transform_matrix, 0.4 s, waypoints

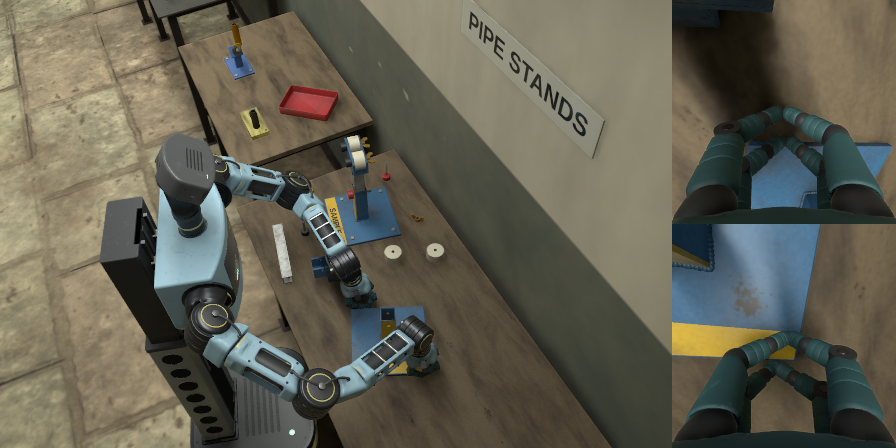R 564 -219 781, 13 7 -99, 99 0 13, 0, tips 19 0 128, 19 9 129, -19 -4 125, -19 -10 131. L 435 25 778, 18 6 -98, 98 0 18, 0, tips 19 6 130, 19 -8 130, -19 -6 129, -19 9 130. Base. Camera 354 -992 2375, 2 64 -77, 99 -13 -8
right matrix: -0.014 0.992 0.129 0.564 0.998 0.005 0.070 -0.219 0.068 0.129 -0.989 0.781; gripper: 0.000; thumb: 0.019 0.000 0.128; index: 0.019 0.009 0.129; middle: -0.019 -0.004 0.125; ring: -0.019 -0.010 0.131
left matrix: -0.011 0.984 0.175 0.435 0.998 0.001 0.062 0.025 0.061 0.176 -0.983 0.778; gripper: 0.000; thumb: 0.019 0.006 0.130; index: 0.019 -0.008 0.130; middle: -0.019 -0.006 0.129; ring: -0.019 0.009 0.130
base: 0.000 0.000 0.000

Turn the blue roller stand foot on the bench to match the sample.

right matrix: -0.010 0.992 0.126 0.563 0.997 0.000 0.079 -0.213 0.078 0.126 -0.989 0.777; thumb: 0.019 0.023 0.112; index: 0.019 -0.029 0.100; middle: -0.019 -0.029 0.103; ring: -0.019 0.032 0.097
left matrix: 0.028 0.974 0.225 0.435 0.997 -0.042 0.058 0.041 0.066 0.223 -0.973 0.852; gripper: 0.025; thumb: 0.019 0.020 0.131; index: 0.019 -0.021 0.131; middle: -0.019 -0.022 0.131; ring: -0.019 0.021 0.131
base: 0.000 0.000 -0.001
